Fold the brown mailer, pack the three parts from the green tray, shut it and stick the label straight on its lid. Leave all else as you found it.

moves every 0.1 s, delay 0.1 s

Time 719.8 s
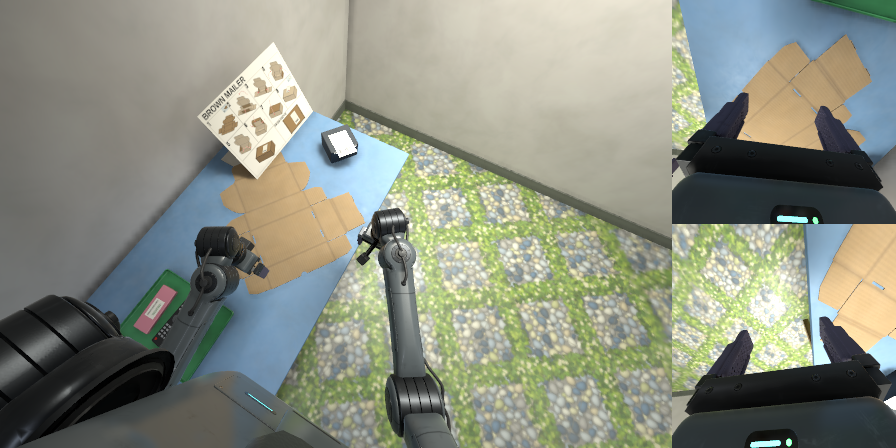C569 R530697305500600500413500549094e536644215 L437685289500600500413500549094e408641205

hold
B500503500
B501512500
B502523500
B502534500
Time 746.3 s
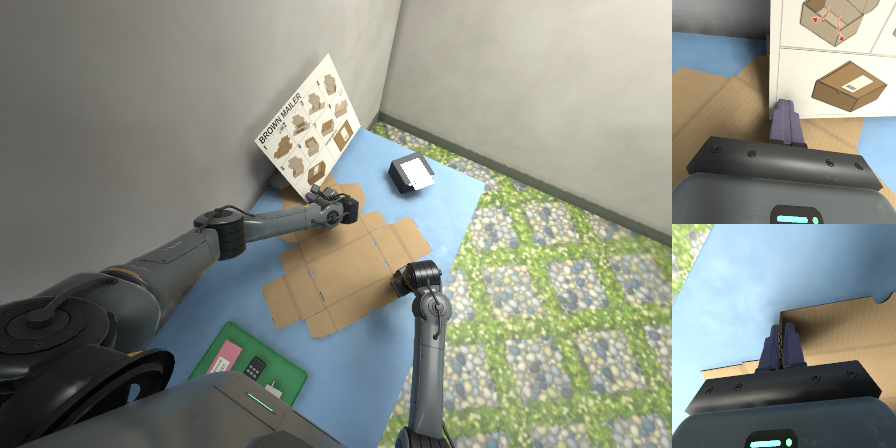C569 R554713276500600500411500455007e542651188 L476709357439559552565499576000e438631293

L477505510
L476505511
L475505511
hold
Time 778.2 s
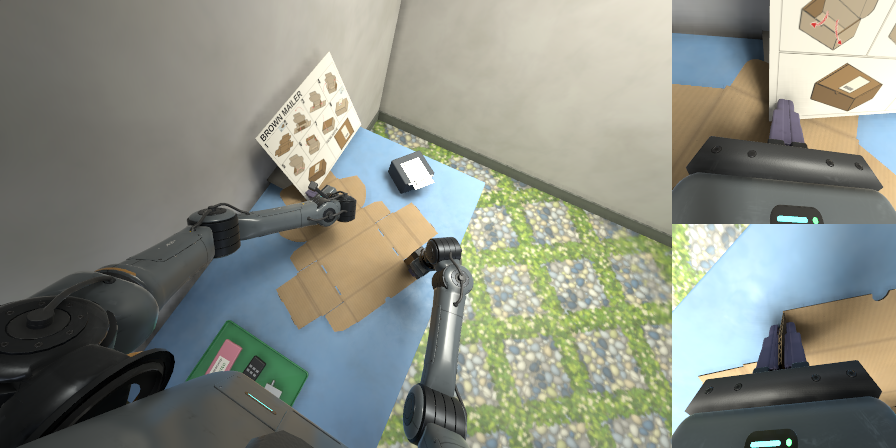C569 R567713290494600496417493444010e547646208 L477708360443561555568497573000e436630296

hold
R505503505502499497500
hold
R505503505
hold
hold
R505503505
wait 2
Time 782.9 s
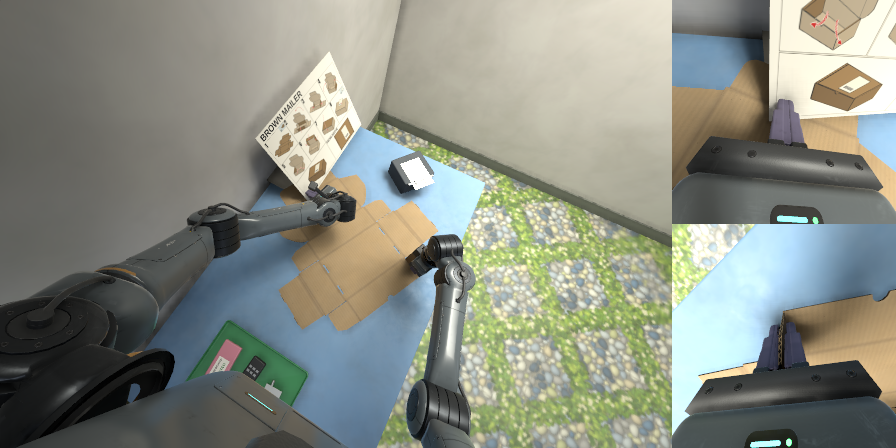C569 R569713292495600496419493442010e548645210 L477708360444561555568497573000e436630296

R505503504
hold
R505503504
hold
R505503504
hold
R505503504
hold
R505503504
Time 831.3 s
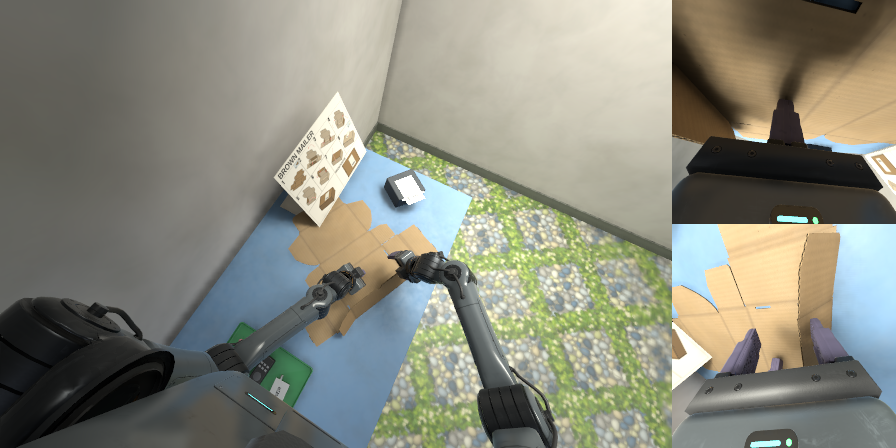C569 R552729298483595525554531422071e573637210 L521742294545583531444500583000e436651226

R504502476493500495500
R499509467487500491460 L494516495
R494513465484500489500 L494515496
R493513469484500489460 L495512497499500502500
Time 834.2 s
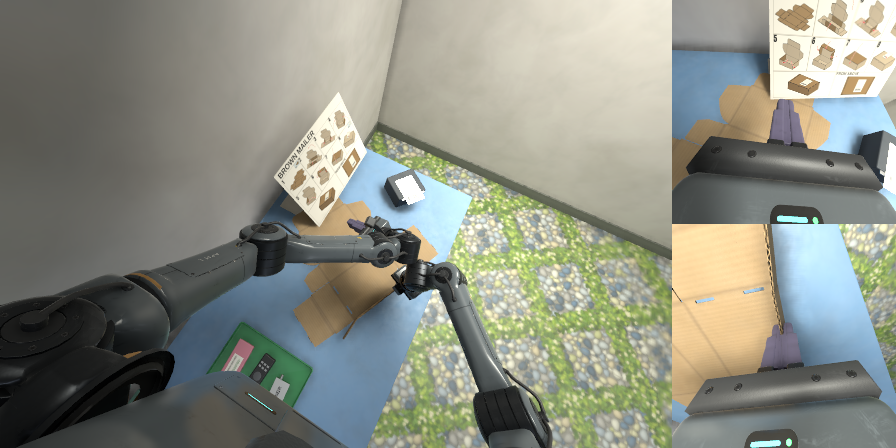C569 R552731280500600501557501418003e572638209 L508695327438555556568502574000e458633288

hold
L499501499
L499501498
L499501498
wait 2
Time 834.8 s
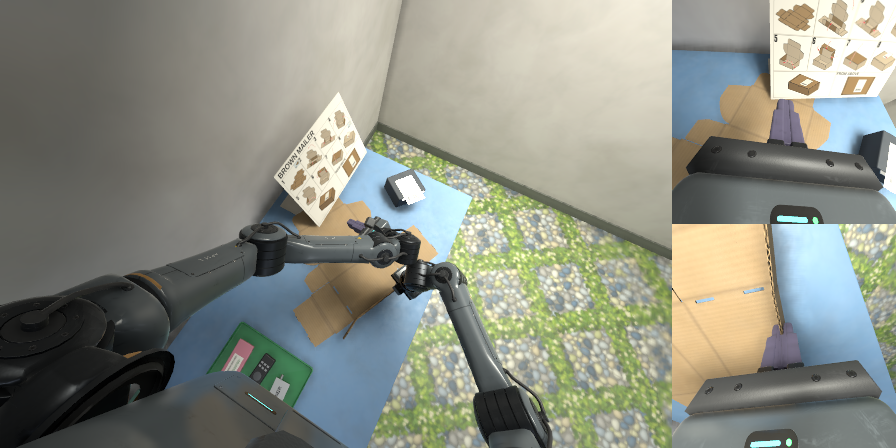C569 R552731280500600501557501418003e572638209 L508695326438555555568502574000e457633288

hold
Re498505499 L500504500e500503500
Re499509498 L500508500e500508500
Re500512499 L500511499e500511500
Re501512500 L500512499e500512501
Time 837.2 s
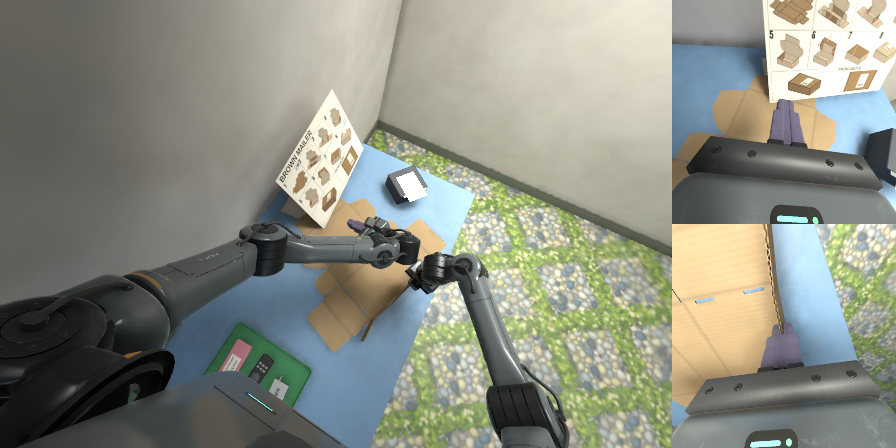C568 R565725289499600500567501426003e579634219 L508695331437555554566502575000e459632291

R518503505499496499500
R518503505499495499500
R517503505500495499500
R517503505500496500500
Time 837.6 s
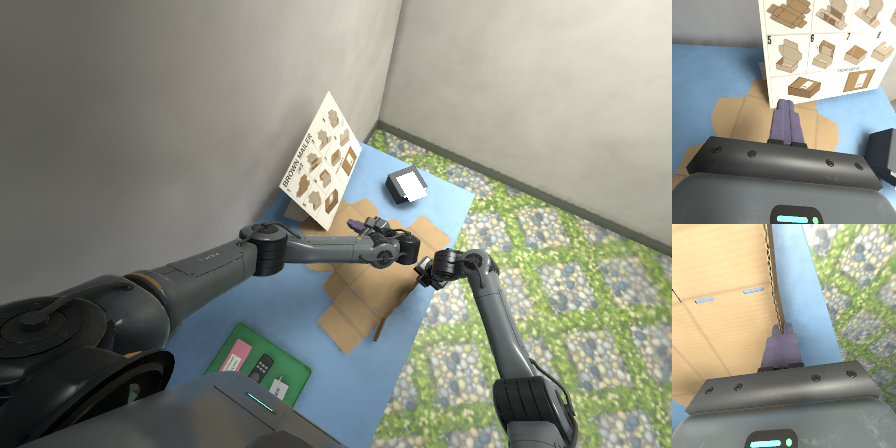C568 R572725292499600500572500430003e581631222 L508695331437555554566502575000e459632291

R517503506500496499500
R517503506499496499500
R517503506499495499500
R515503504500496499500
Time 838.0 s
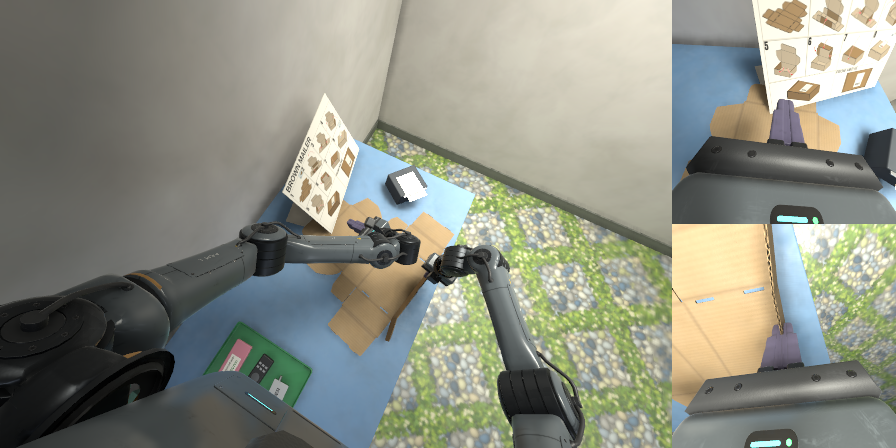C568 R579725295499600500576501435003e582628226 L508695331437555554566502575000e459632291

R513503503500497499500
R510503502500498499500
R506503501500498499500
R503503500
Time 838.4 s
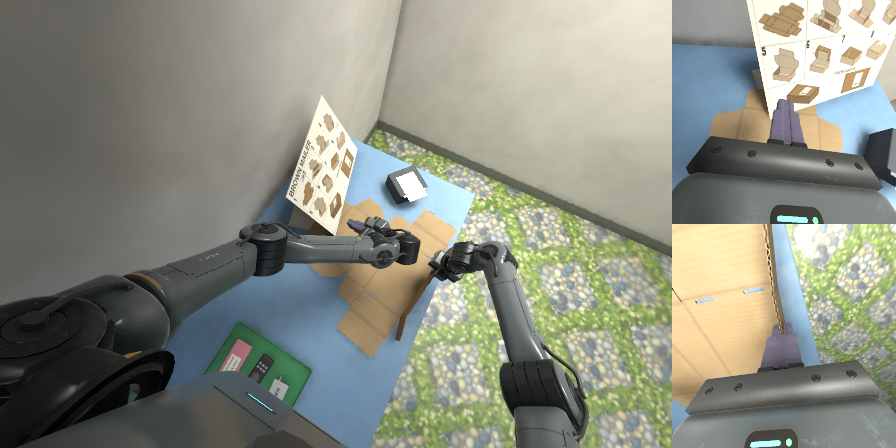C568 R584725298499600500579501439003e582625229 L508695331437555554566502575000e459632291

R502504499
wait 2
L500501500
Re499504500 L500504500e499504499
R502503499e502508499 L500508500e500509500
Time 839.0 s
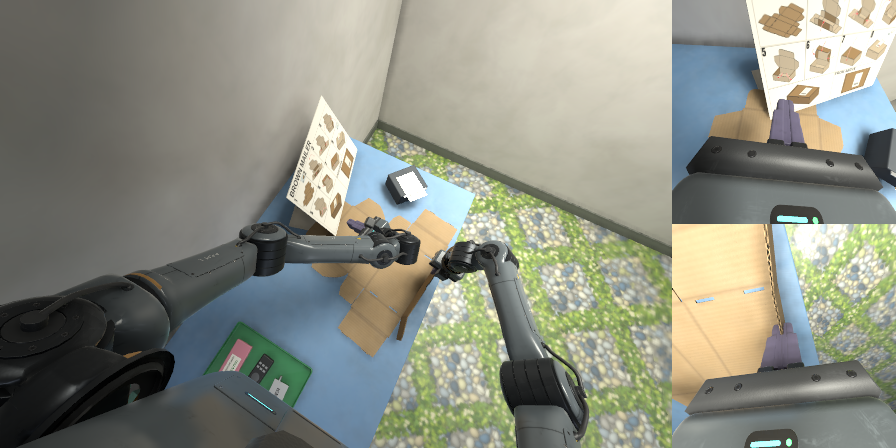C568 R584725298499600500579501439003e582625229 L508695331437555554566502575000e459632291

Re504512497 L500512500e500512501
Re505514496 L500514500e500515501
Re506515497 L500516500e500517501
Re506516497 L500518499e500519501
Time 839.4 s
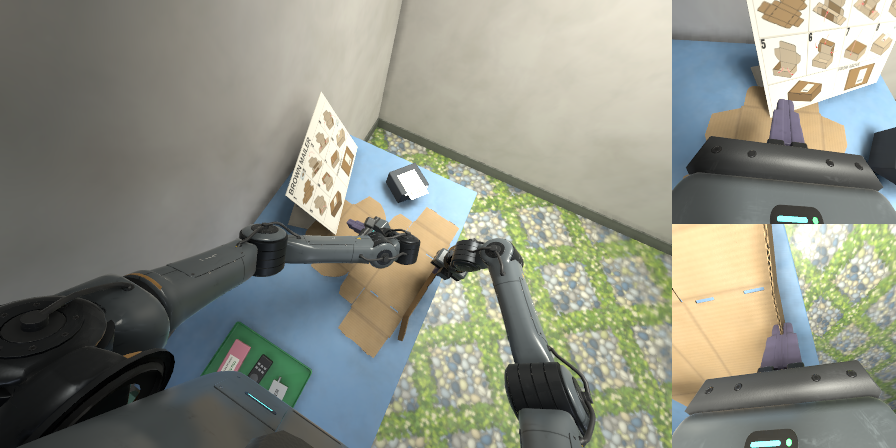C569 R592719292499600500579501438003e591623222 L516693326437555554566502575000e466631286

Re506516498 L500519499e500520500
Re505517498 L500519500e500519500
Re503515499 L500517500e501517500
R501504499e503513500 L500515500e500515500
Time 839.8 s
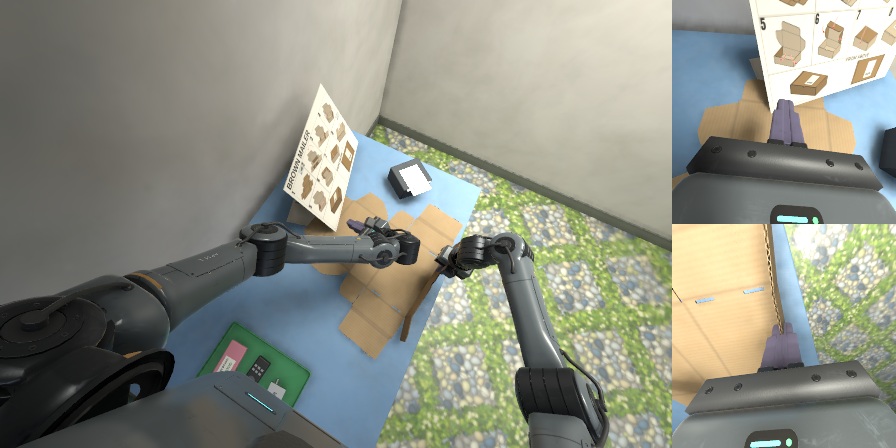C569 R587712293499600500579501438003e589623222 L511695327437555555566502575000e461633288

Re503510500 L500513500e500513500
Re502508500 L500509499e500509500
L500504499e500505500
hold
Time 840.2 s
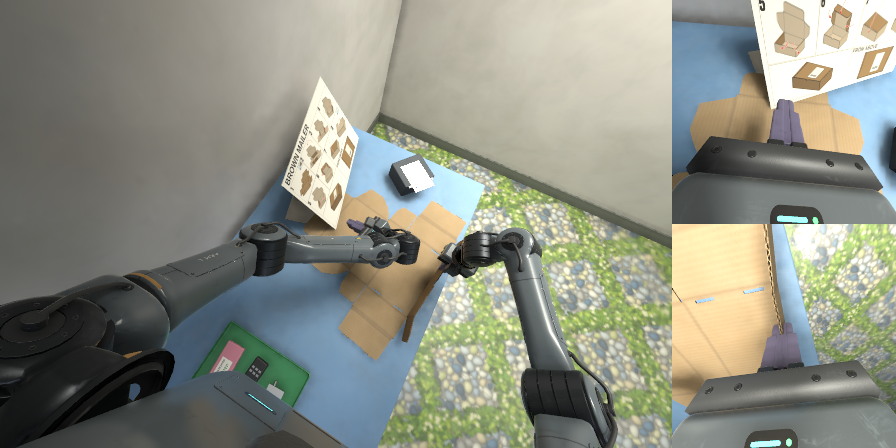C568 R585705295499600500579501438003e589621223 L509694329437555555567502575000e460631290

L500501500
hold
hold
hold
R500500500500500500500
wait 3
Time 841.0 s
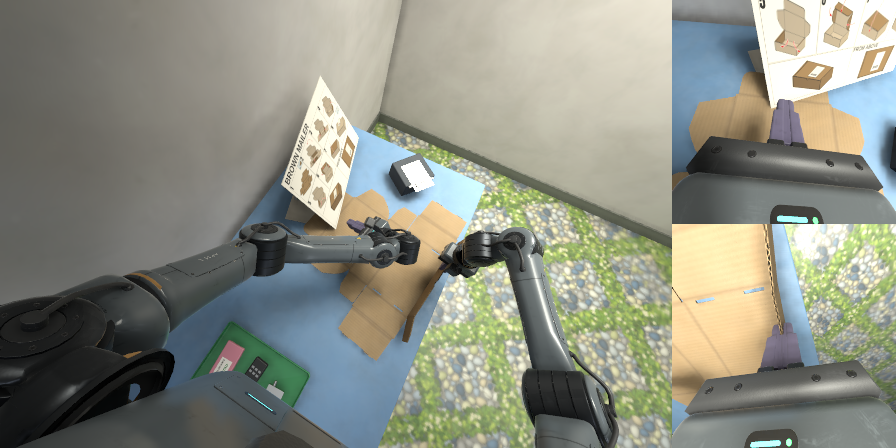C568 R585704295499600501578501438003e589620223 L509693329437555555567502575000e460631290

R500500500500500500540 L499503501
R500500500500500500540 L498507503
R500500500500500500540 L495512506
R500501500500500500540 L493517508500500499500
R501504500499499499540 L492520510
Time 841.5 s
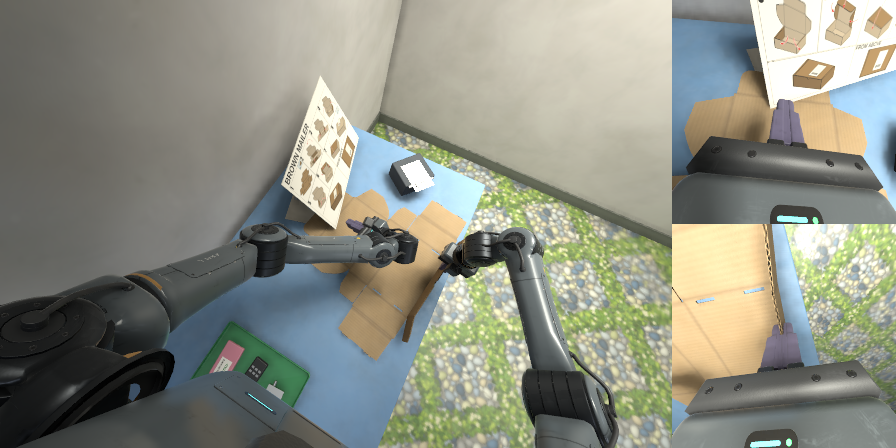C568 R585704295499600501578501438003e589621223 L508696331437555555567502575000e460631289

R502507499499499499540 L491522510501500499500
R502511496500500499540 L491521510
R503514492500501499540 L490518508
R504518490499500500540 L489514506
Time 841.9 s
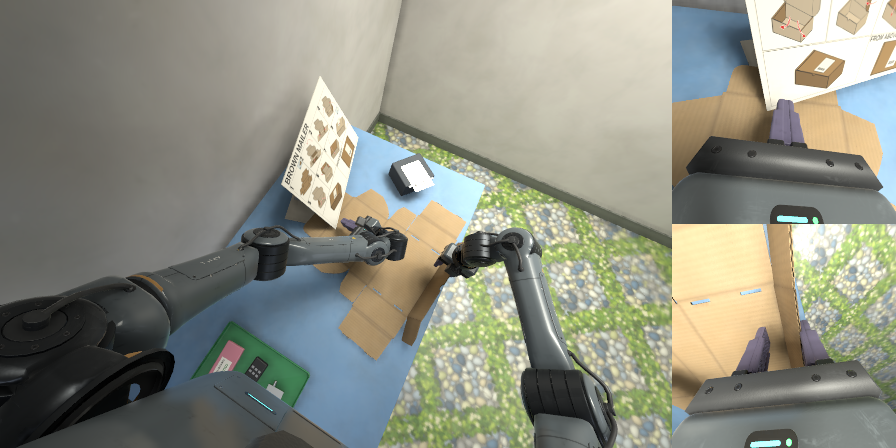C568 R586706295500600500579500438044e589621223 L504705335438556555566500575000e461632288

R506518490500500500535 L488510504
R508516490 L490507503
R511513490 L493505502
R511510491 L494504501
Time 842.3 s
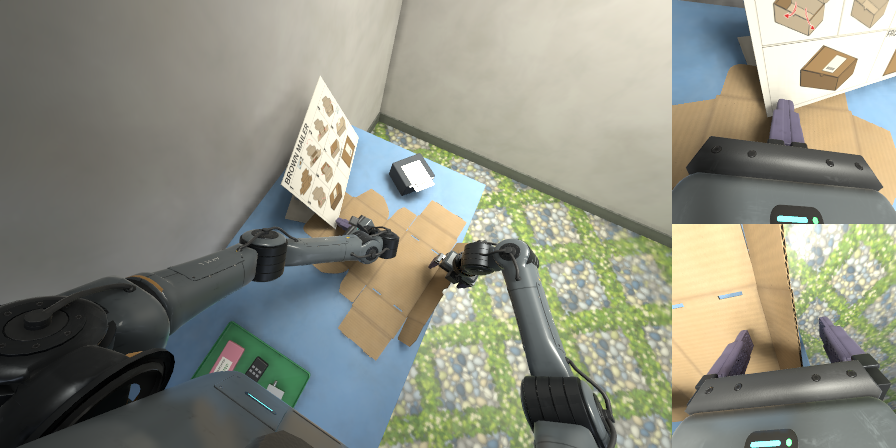C568 R589713290501600499578499438094e589622220 L500710337438556555566500575000e459633287

R509508493 L496503501
R505506496 L497502501
R503505498 L498501500
R501504499 L498501500
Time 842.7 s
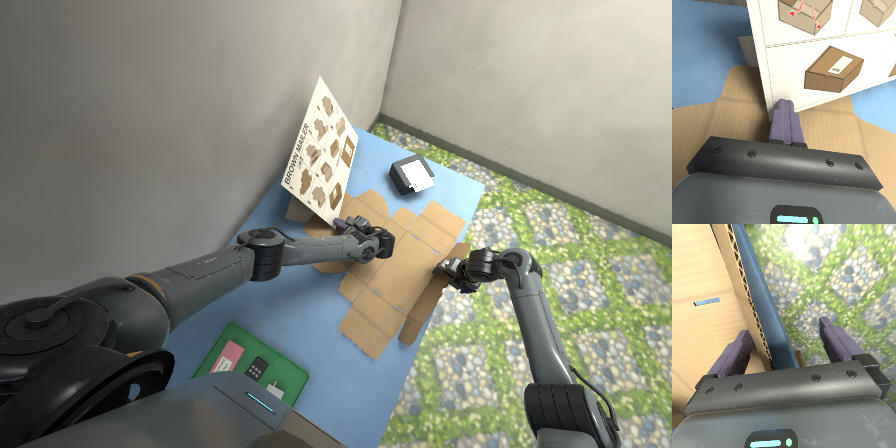C568 R593717287501600500578499438094e590623217 L498712338438556555566500575000e457634288

R502504499
R502505498
R502506498
R502506498
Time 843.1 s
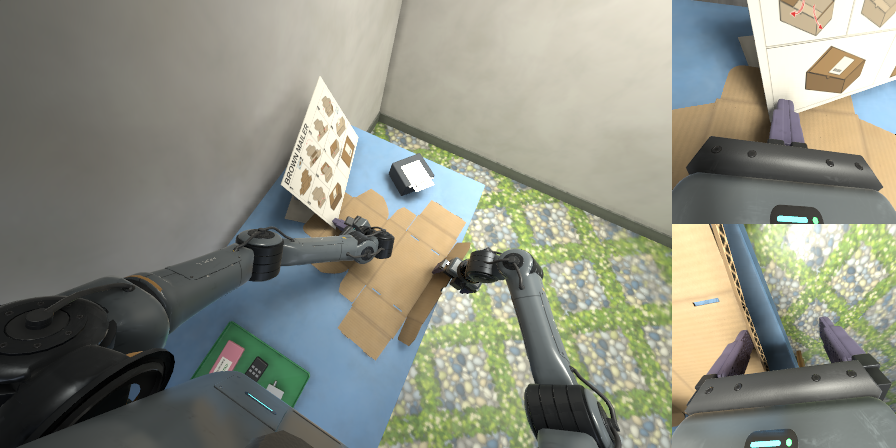C568 R593717287499600500579501438094e590623217 L497712338438556555567500575000e457634288

R502507498
R502508498
R502508498
R502508498
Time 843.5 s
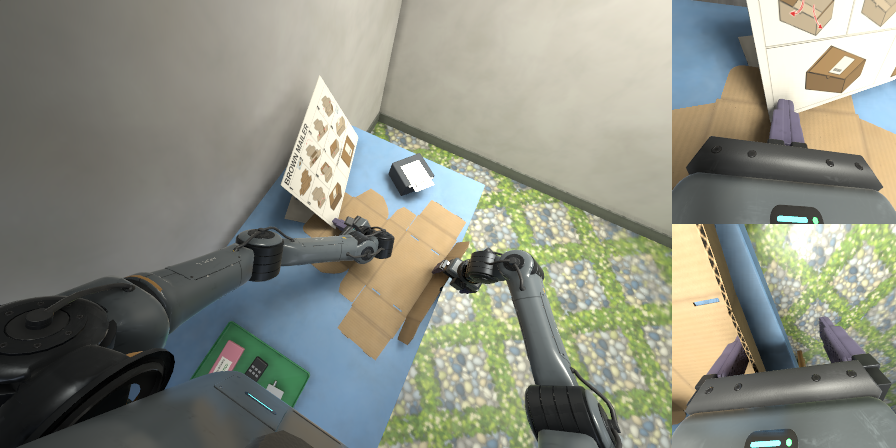C568 R593718287498600501579502439094e590623217 L497712338438556555566500575000e457634288

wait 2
R502508498
L499500501
R502509497 L498501501
L498501502
R503509497 L497501502
R503509496 L496501503
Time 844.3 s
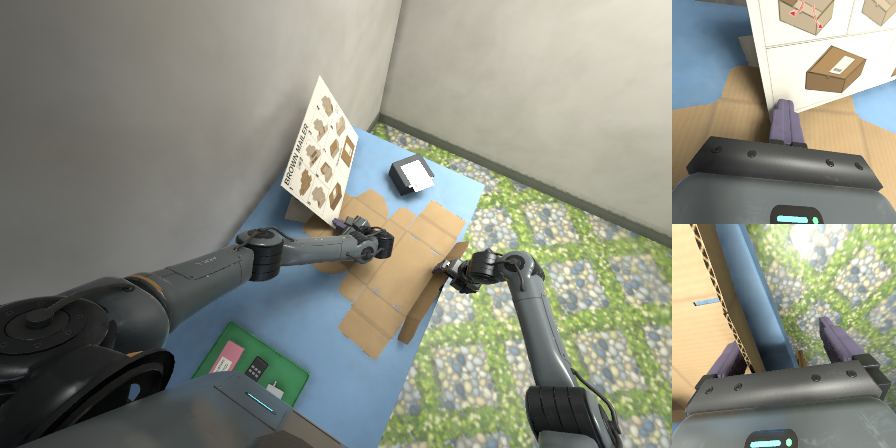C568 R593718287498600502579503439094e591623216 L497712338438556555566500575000e457634288

R504509496 L495501503
R504510495 L494501504
R505510495 L493501505
L491502505
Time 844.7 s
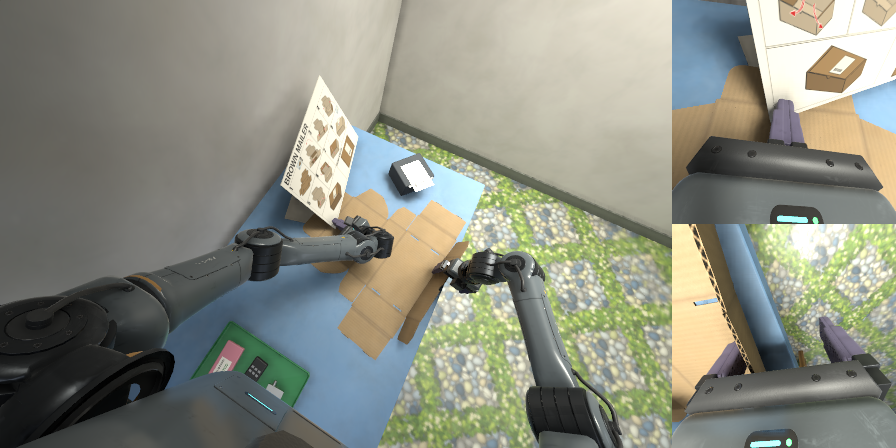C568 R593718287497600502579504439094e591623216 L497712338438556555567500575000e456634288

R506510494 L490502506
L489502506
R507509493 L488502507
L487502508
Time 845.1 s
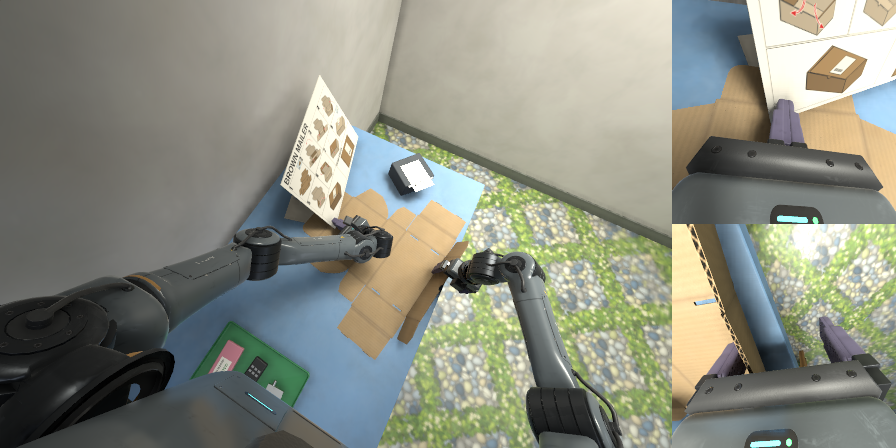C568 R593718287496600503579505439094e591623216 L497712338439557555567500574000e455634288

R508509492 L486502508
L485502508
L485503508
R509509491 L484503508
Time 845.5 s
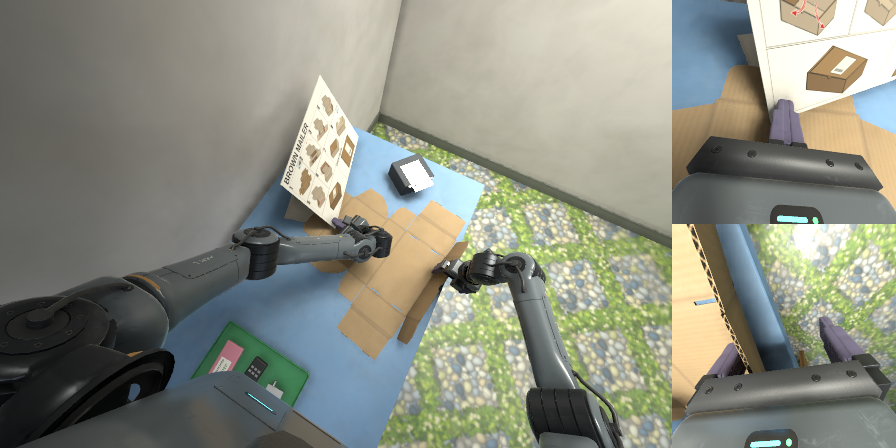C568 R593718287496600503579505439094e591623216 L497712338439557555567499574000e455634289

hold
L484503509
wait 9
R509510491 L483503508
hold
hold
R509511490 L482503509
hold
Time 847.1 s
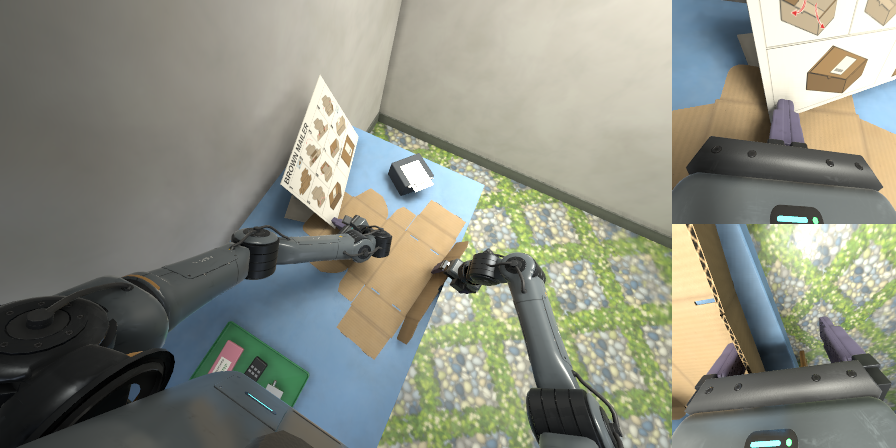C568 R593718288496600503579506439094e591623216 L497712338440558555567499574000e454634289

R510512490 L481504509
L480504510
hold
R510513489 L479504511
L478505511
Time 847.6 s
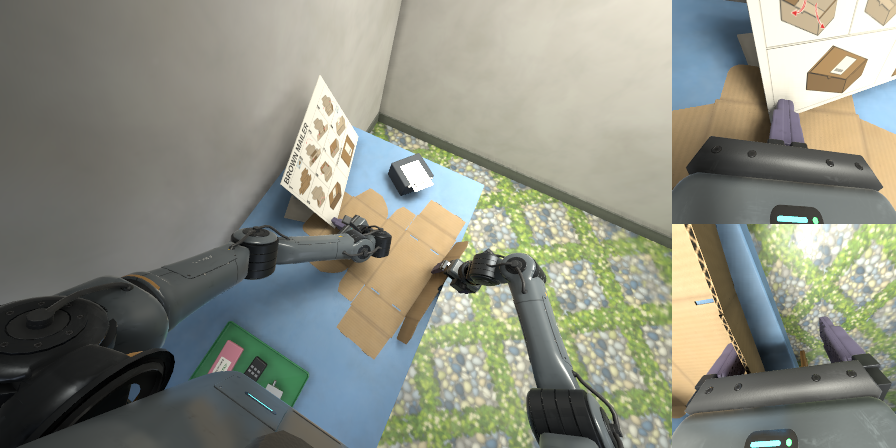C568 R593718288495600504579506439094e591623216 L497712338440558555567499574000e454634289

R511513489 L477505511
R511513488 L476505512
hold
L475506513
L474506513
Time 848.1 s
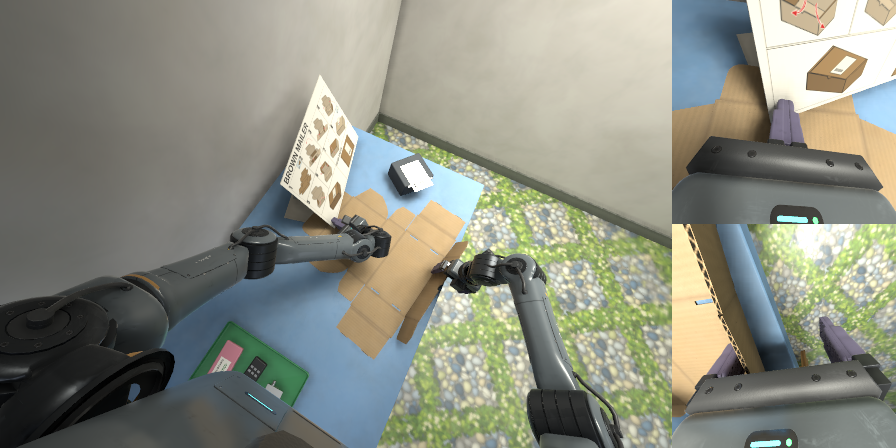C568 R592718288494600504579507439094e591623215 L497712338440558556568499574000e453634289

R512513487
L473506513
hold
L472507514
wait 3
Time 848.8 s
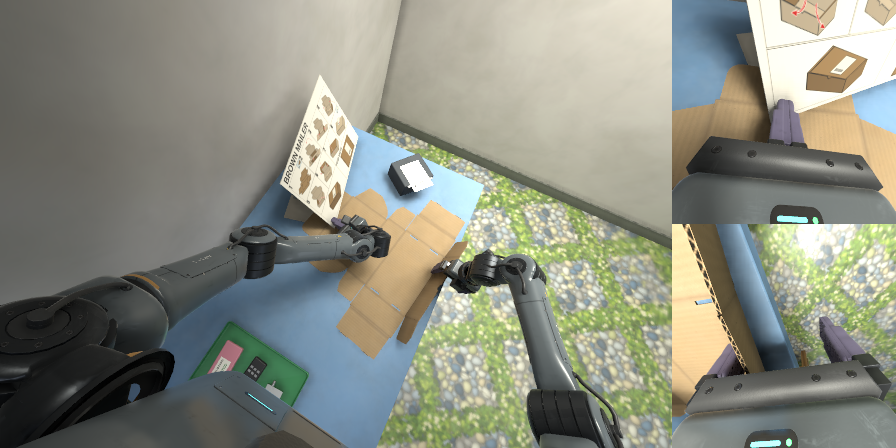C568 R592718288494600505579507440094e591624215 L497712339441558556568499573000e453634289

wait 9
R513514487
L472507513
R513514486 L471507513
R513515486
L470507514
hold
L469508514
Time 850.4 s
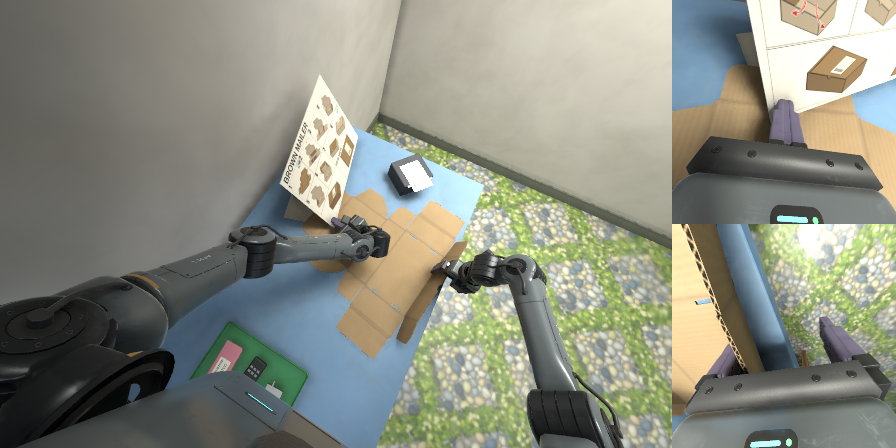C568 R592718288493600505579508440094e591624215 L497712339441558556568499573000e453634289

R514515485
hold
L468508514
hold
L467508515
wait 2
R515515484
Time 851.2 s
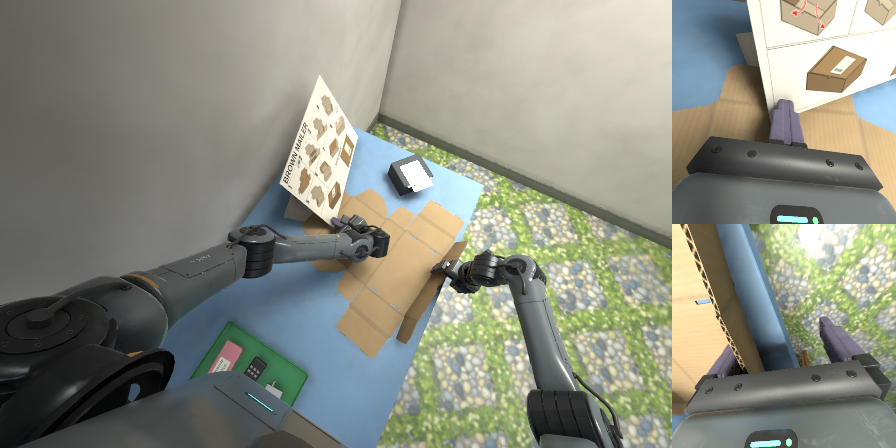C568 R592718288493600505579509440094e591624215 L496712339441558556568499573000e452634289

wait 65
R515516483
hold
hold
hold
R515517483
L468509513
hold
hold
R515517482
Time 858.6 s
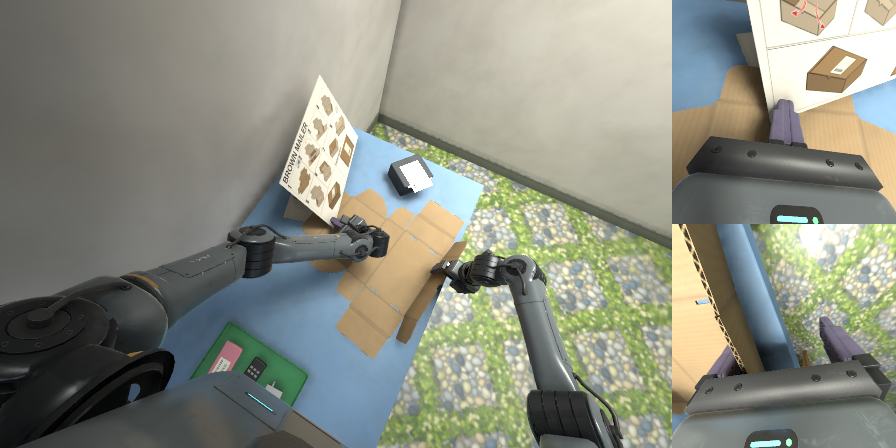C568 R593719286493600506579509439094e591624213 L497713338441558556569499573000e452635288

hold
hold
hold
hold
hold
hold
hold
hold
hold
hold
hold
hold
hold
L468509513
hold
hold
hold
hold
hold
hold
hold
hold
hold
hold
hold
hold
hold
hold
hold
hold
hold
hold
hold
hold
hold
hold
hold
hold
R516517482
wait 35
L468509513
hold
R516517481
L468510513
hold
hold
hold
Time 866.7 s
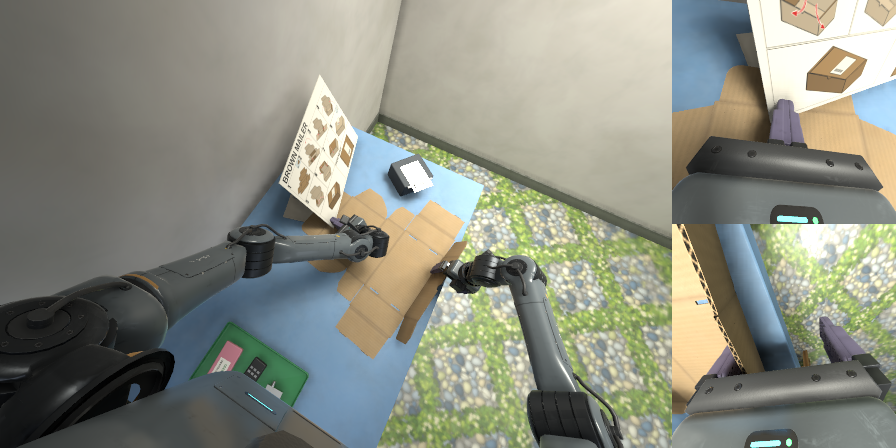C568 R592719286492600506579510439094e591624213 L497713338441558556569499573000e452635288

L467510514
R516517480
hold
R517517480
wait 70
R517518480
hold
hold
hold
R517518479
hold
L467510513
hold
hold
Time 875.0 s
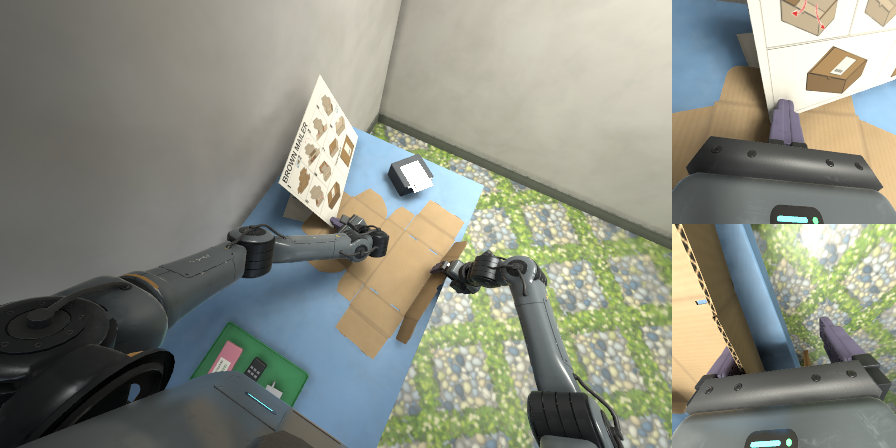C568 R592719286492599506579510439094e591624213 L496713338441558556569499573000e452635288

hold
L467510512
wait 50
L468510512
hold
hold
hold
hold
hold
hold
hold
hold
hold
hold
hold
hold
hold
hold
hold
hold
hold
hold
hold
R518518478
hold
hold
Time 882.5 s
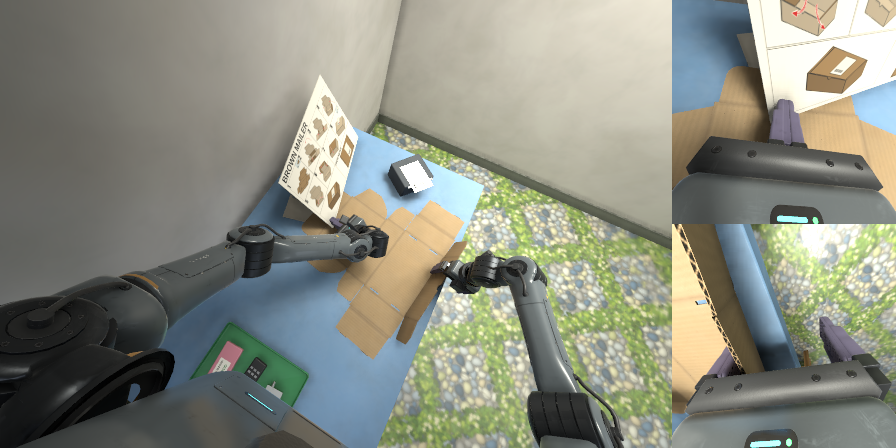C568 R592719286492599506579510439094e591624212 L496713338441558557569499573000e452635288

L468510513
hold
hold
R518518477
hold
L467510513
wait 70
R519518477
hold
hold
hold
hold
R519518476
hold
hold
hold
hold
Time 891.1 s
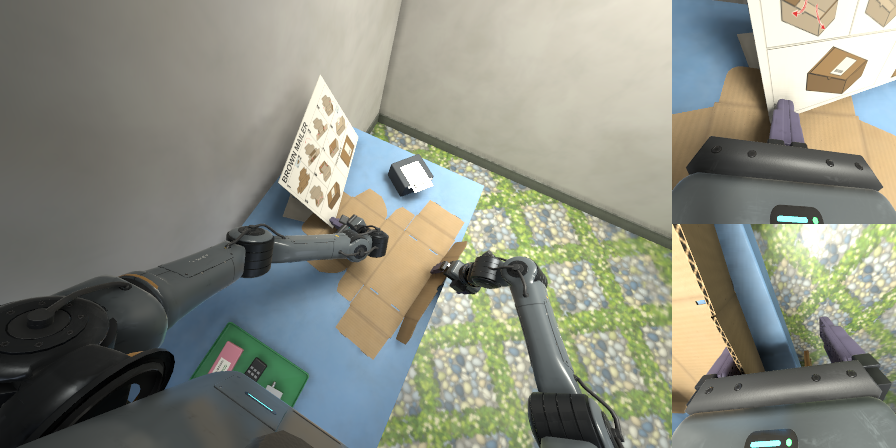C568 R592719286492599507578511439094e591624212 L496713338441558557569499573000e452635288

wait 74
R520519475 L468510512
hold
hold
hold
hold
hold
L467510512
hold
hold
R520518474
hold
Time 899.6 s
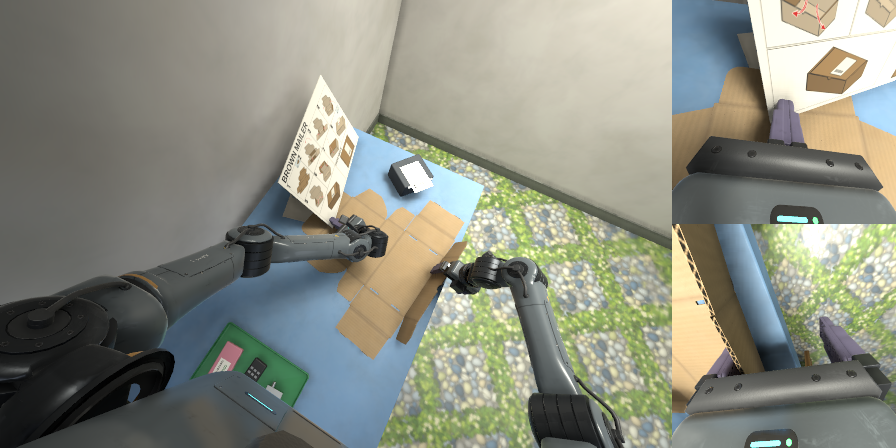C568 R592719286491599507578511439094e592624212 L496713338441558557569498573000e451635288

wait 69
R520519475
hold
hold
R519518476
hold
hold
R518519477 L467510512
hold
hold
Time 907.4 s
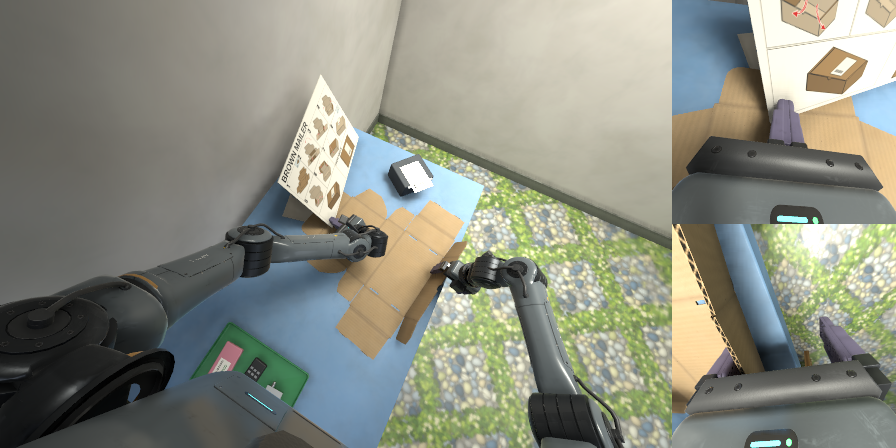C568 R592719286492599507578511439094e591624212 L496713338441558557569498573000e451635288

hold
R518519478
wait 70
L467510512
R517518478
hold
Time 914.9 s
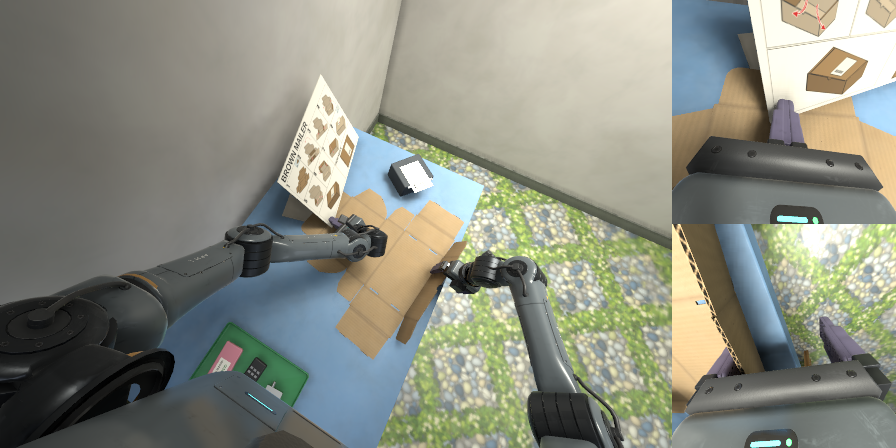C568 R592719286492599506579511439094e591624212 L495713338441558557569498573000e451635289

hold
hold
L466510512
hold
hold
R516518478 L466510513
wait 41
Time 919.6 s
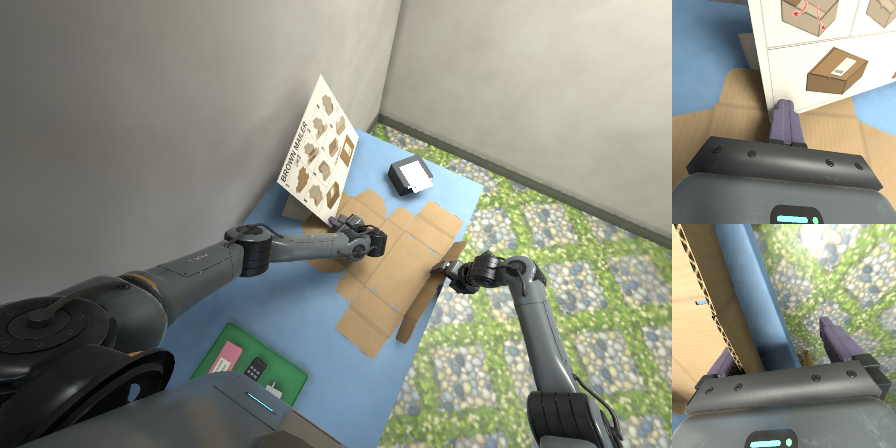C568 R592719286492599506579510439094e591624212 L495713338441558557569499573000e451635289

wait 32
L466510512
hold
hold
hold
L466509513
R516518479
hold
hold
hold
hold
L465509513
hold
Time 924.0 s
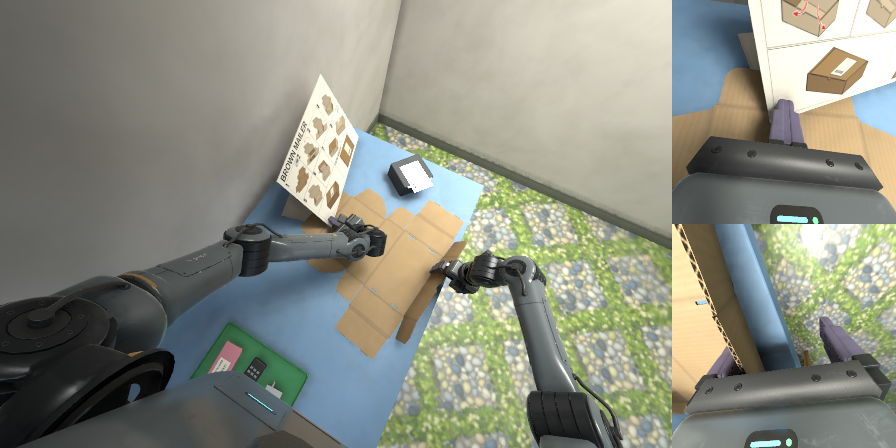C568 R592719286492599506579510439094e591624213 L495712338442558557569498573000e450635289

hold
hold
hold
hold
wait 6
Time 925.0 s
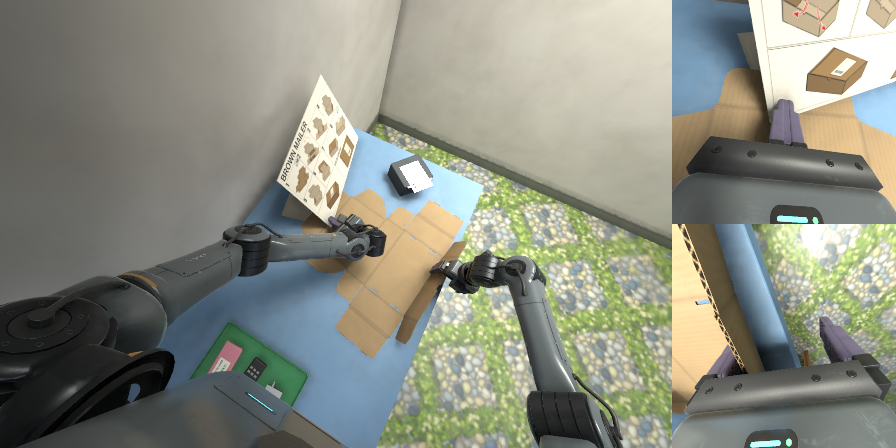C568 R592719286492599506579510439094e591624213 L495713339442558557569498572000e450635289

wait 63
L466509513
hold
hold
R516518479
hold
hold
hold
hold
hold
hold
hold
hold
hold
hold
hold
hold
hold
hold
hold
hold
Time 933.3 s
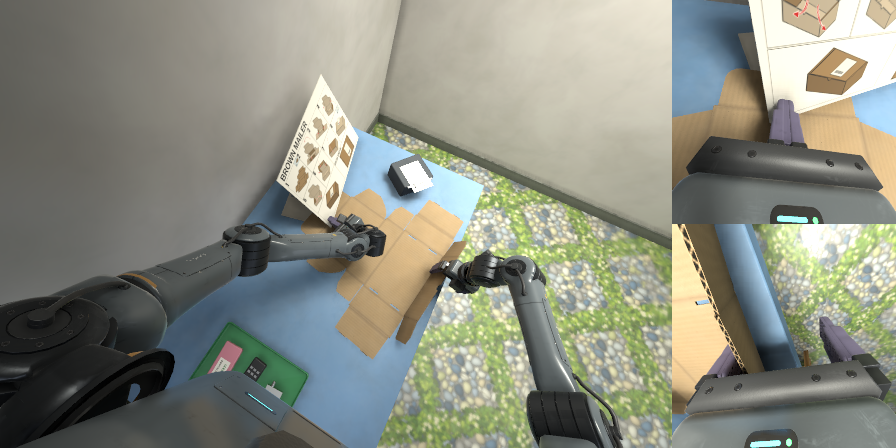C568 R592719286492599506579510439094e591624213 L495713339442558557569498573000e450635289

hold
hold
hold
hold
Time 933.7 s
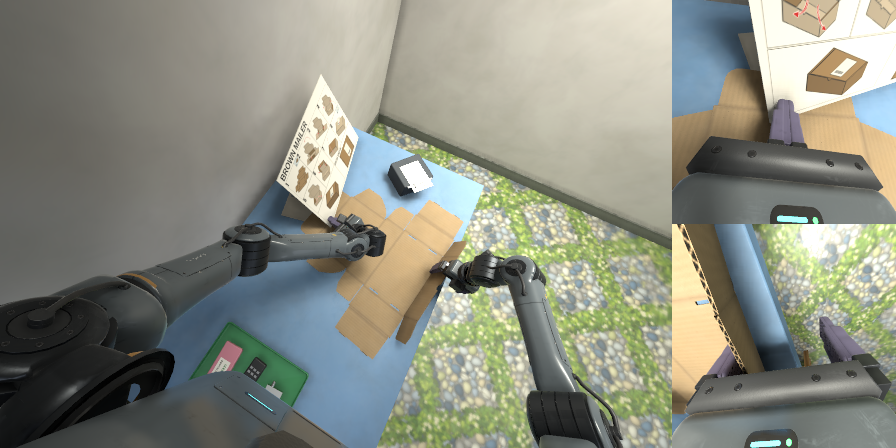C568 R592719286492599506579510439094e591624213 L495713339442558557569498573000e450635289

hold
hold
hold
hold
hold
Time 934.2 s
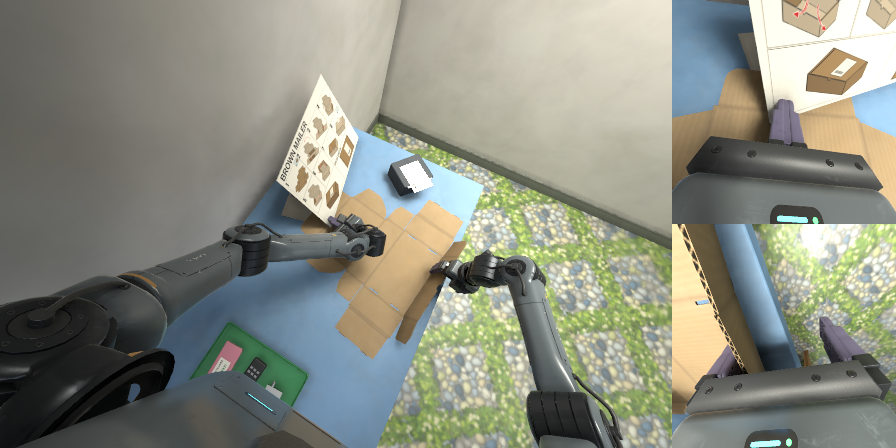C568 R592719286492599506579510439094e591624213 L495713339442558557569498573000e450635289

hold
hold
hold
hold
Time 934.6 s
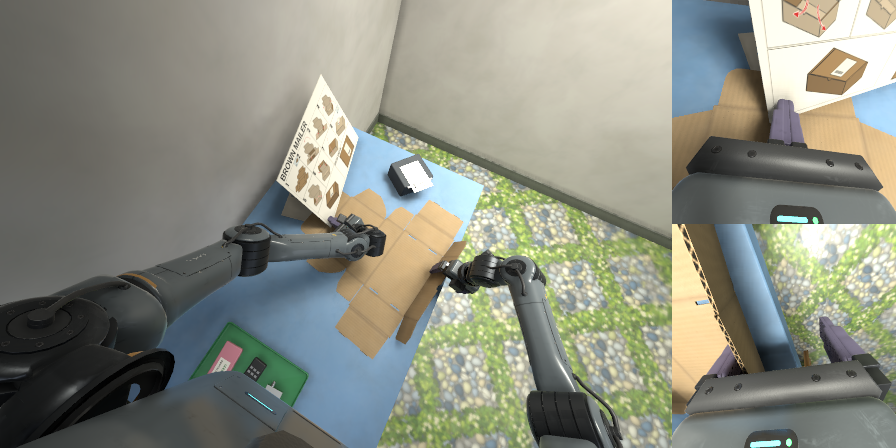C568 R592719286492599506579510439094e591624213 L495713339442558557569498573000e450635289

hold
hold
hold
hold
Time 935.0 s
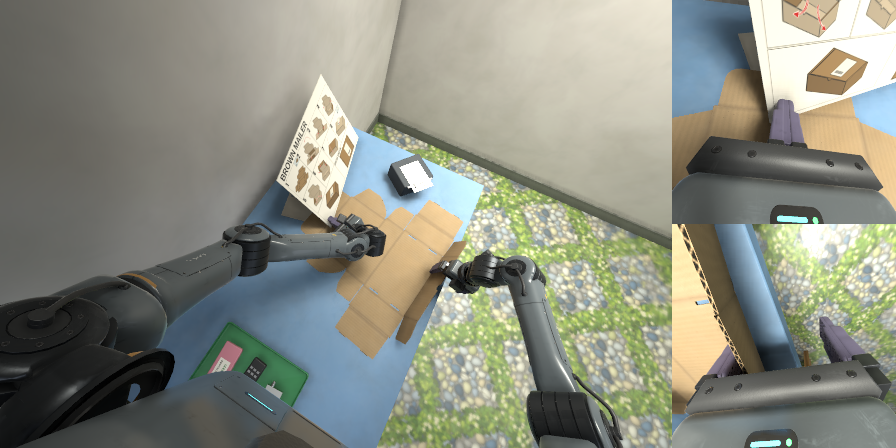C568 R592719286492599506579510439094e591624213 L495713339442558557569498573000e450635289

hold
hold
hold
hold
hold
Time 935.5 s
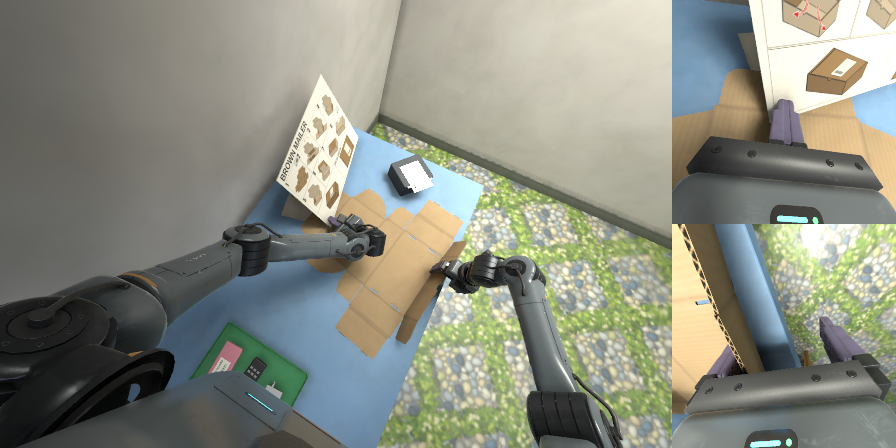C568 R592719287492599506579510439094e591624213 L495713339442558557569498573000e450635289

hold
hold
hold
hold
